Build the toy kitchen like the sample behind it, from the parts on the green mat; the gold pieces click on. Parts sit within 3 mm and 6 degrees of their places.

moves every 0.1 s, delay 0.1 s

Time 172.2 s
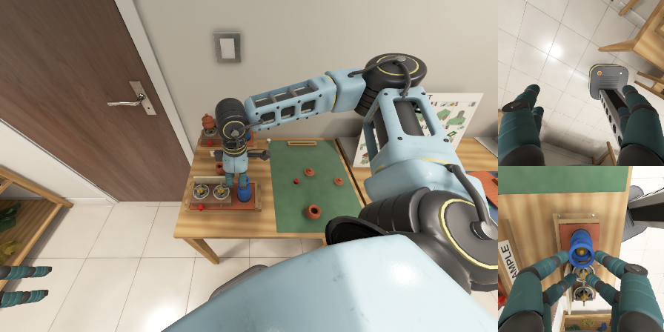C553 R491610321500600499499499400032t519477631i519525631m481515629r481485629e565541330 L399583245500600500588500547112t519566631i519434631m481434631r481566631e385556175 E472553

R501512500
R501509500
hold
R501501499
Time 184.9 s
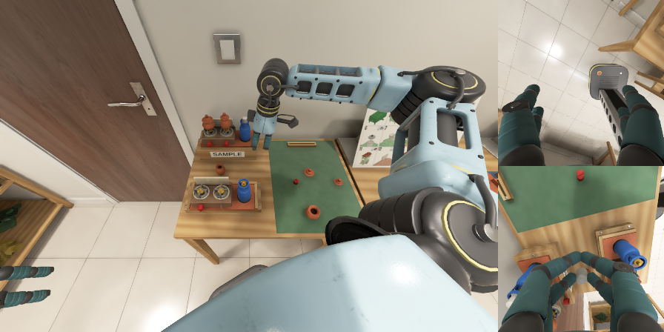C553 R508598345493600502486501401000t519493629i519507629m481516631r481485631e585542322 L399584245500600500588500547112t519566631i519434631m481434631r481566631e385556175 E472553

R480488441499475500500t500501500i500500499m500492498r500508498
R482504446499477501500t500506498i500492497m500486495r500514495
R486524458499480501500t500508497i500489495m500483493r500517493
R492535473498484501500t500506497
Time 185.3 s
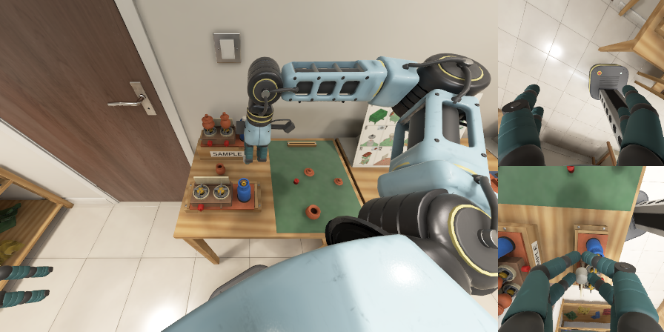C553 R501595327492600500513501401000t519494629i519507628m481516631r481485631e582539324 L399583245500600500588500547112t519566631i519434631m481434631r481566631e385556176 E472553

R496536486498489501500t500499500i500500501m500492497r500507497
R499526494499494501500t500497501i500503502m500495499r500505499
Ri500503501r500505498
R501505498t500501500i500500499m500492498r500508498
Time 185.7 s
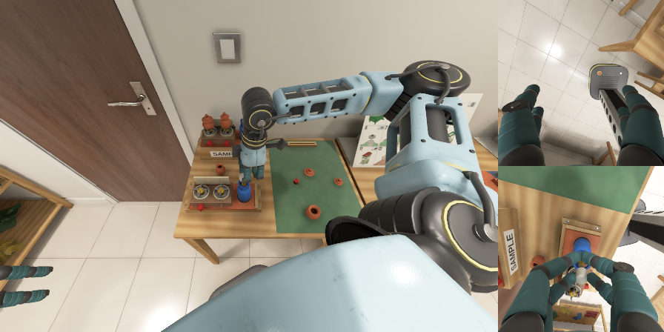C553 R500606322492600498525500403000t519492630i519508629m481517631r481485631e580543325 L399583245500600500588500547112t519566631i519434631m481434631r481566631e385556175 E472553

R501501499t500505497i500492496m500486494r500514494
Rt500507497i500489495m500483493r500517493
Rt500506497
Rt500500501i500500501m500493497r500508497
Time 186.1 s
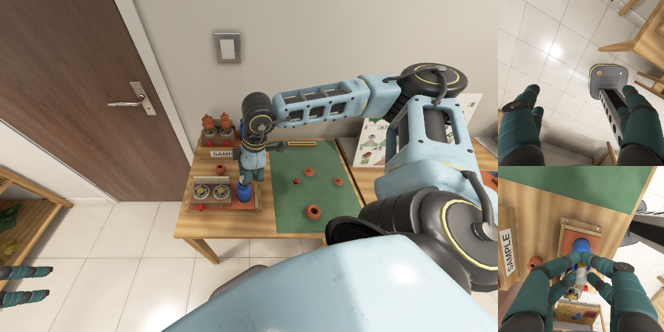C553 R500607322492600498526500403000t519494629i519506628m481516631r481485631e580543325 L399583245500600500588500547112t519566631i519434631m481434631r481566631e385556175 E472553

R502502500t500497501i500504501m500495498r500505498
R504504499
R504504499499499500500
R502503499t500504499i500495498m500489496r500511496
R501504500t500508497i500489495m500483493r500517493
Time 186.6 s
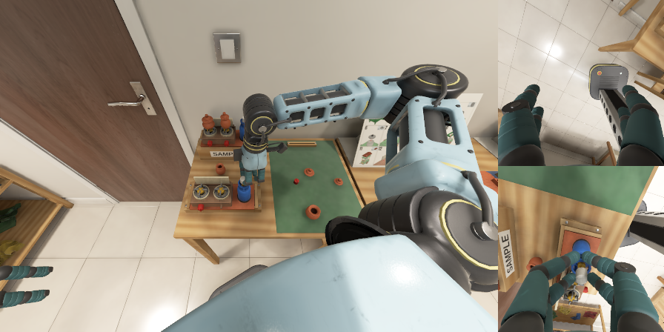C553 R500608322492600497526499403001t519492630i519509629m481516631r481485631e581544324 L399583245500600500588500547112t519566631i519434631m481434631r481566631e385556175 E472553

R501506499
R501507499t500503498i500495498m500487495r500513495
R501507499t500497501i500503502m500495499r500505499
R501505499
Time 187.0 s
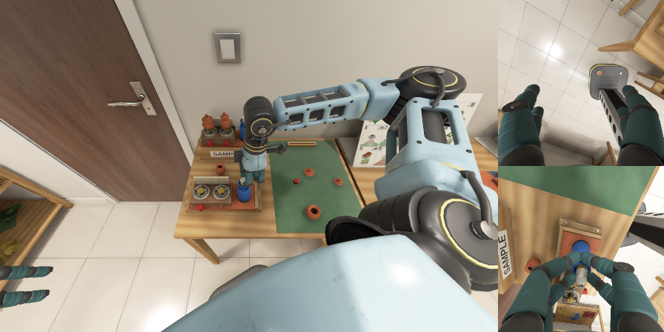C553 R500610322492600497526499404000t519494629i519506628m481516631r481485631e581544325 L399583245500600500588500547112t519566631i519434631m481434631r481566631e385556175 E472553

Ri500503501r500505498
Rt500501500i500499500m500492498r500508497
Rt500506497i500492496m500486494r500514494
Rt500508497i500489495m500483493r500517493
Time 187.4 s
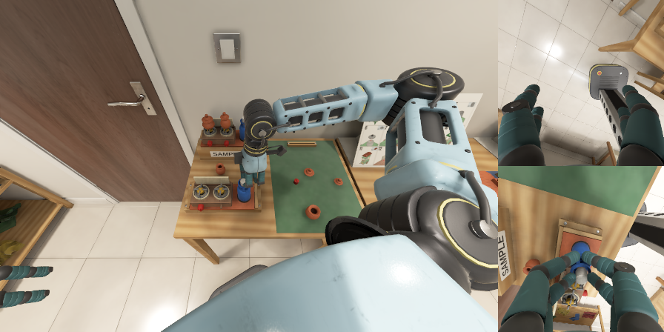C553 R500611322492600497526499404000t519493629i519507629m481516631r481485631e581545325 L399583245500600500588500547112t519566631i519434631m481434631r481566631e385556175 E472553

Rt500506497
Rt500503498i500494497m500486494r500514494
Rt500494500i500504500m500494497r500505497
R501499500t500485502i500514502m500504499r500495499
Rt500483502i500518503m500508500r500491500
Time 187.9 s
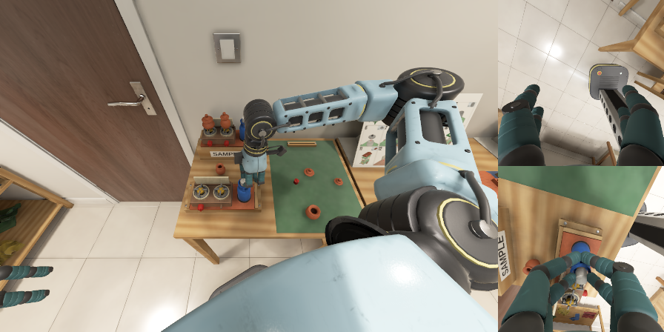C553 R500611322492600497526499404005t519489629i519509629m481516630r481484631e581545325 L399583245500600500588500547112t519566631i519434631m481434631r481566631e385556175 E472553

R501493500t500487502m500509501r500491501
R502483500500498500500t500494501m500506501r500494501
R508477504499494500500i500503500
R518478511497489500500i500501500m500501500
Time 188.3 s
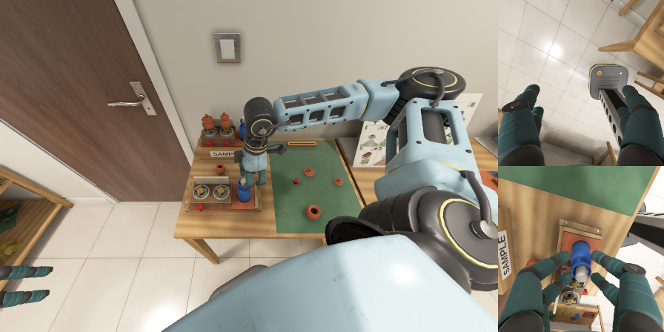C553 R501607322492600496529499404031t519476631i519523631m481524631r481476631e582544324 L399583245500600500588500547112t519566631i519434631m481434631r481566631e385556175 E472553

R528485517495484499500m500499500
R535494521494480499500
R537501523493478499500m500499500
R537506523493478500500
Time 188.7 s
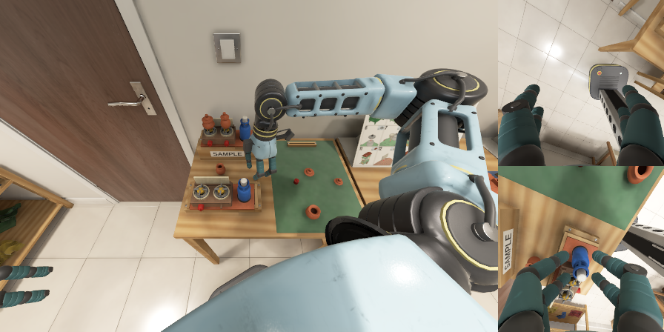C553 R511603329494599488548493412031t519476631i519524631m481523631r481476631e589545320 L399583245500600500588500547112t519566631i519434631m481434631r481566631e385556175 E472553

R535508522493478500500e514505490
R534509521493478501500e510503492
R533509520493478501500
R532510519493478502500
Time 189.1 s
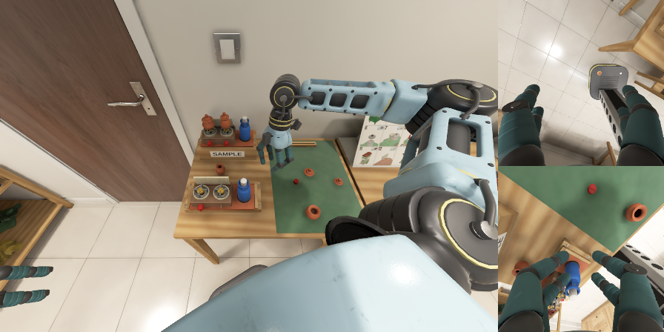C553 R521606335497598479566487426031t519476631i519524631m481523631r481476631e594547316 L399583245500600500588500547112t519566631i519434631m481434631r481566631e385556175 E472553

R531510518493478502500
R531511518493478503500
R530512519493479503500
R530512519492479504500
